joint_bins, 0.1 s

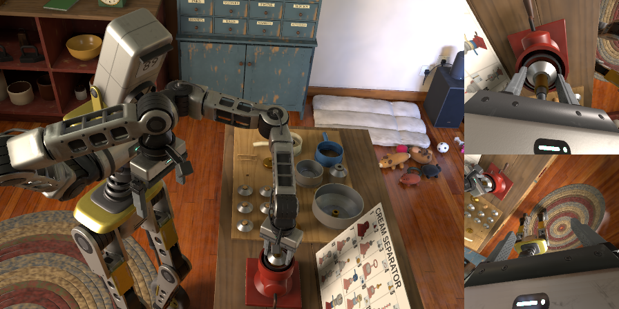R joints 158 36 -122 90 -39 105 -134, 354 -192 1330, 0 0 -100, 0 -100 0, 110. L joints 87 23 -101 78 -90 77 -30, 509 102 926, 0 0 -100, -100 -9 0, 57. Torso joints 467. Base. Camera 840 -676 2036, -41 63 -66, 82 57 4

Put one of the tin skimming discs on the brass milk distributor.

128 128 128 128 128 128 128 255 128 128 128 128 128 128 129 156 128 128 128 128
